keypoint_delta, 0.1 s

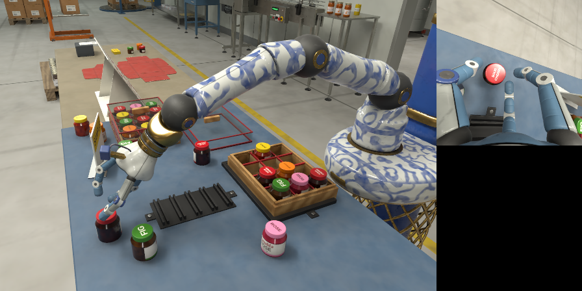R -237 451 559, -65 74 -15, -24 -1 97, 46, tips 0 -58 147, 15 9 147, -16 9 146. Base. Camera 545, 1 49 87, 100 -2 0

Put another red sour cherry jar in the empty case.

R499520501499501504501501495t500500500i500500500m500500500 B500500500
